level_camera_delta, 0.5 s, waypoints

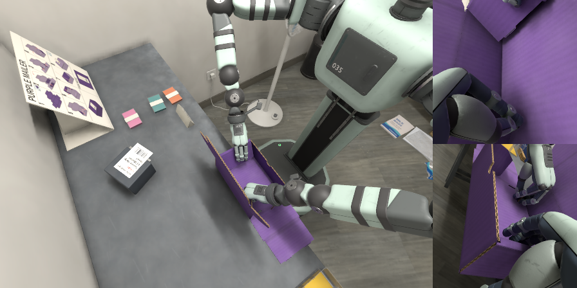R 107 694 386, 18 98 -7, 0 -7 -100, 72, tips 12 -1 104, 17 84 105, 4 84 105, -10 90 102. L 119 716 200, -11 99 -11, 90 5 -44, 0, tips 8 -35 103, 16 -31 101, 4 -43 106, -10 -39 101. Base. Camera 1510, 0 86 50, 100 0 0

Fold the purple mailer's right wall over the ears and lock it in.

R472503490496453516485t500512500i500494500m500499500r499499500 L503509500501500498500t506484494i500499500m501509496r501501499 B500500500
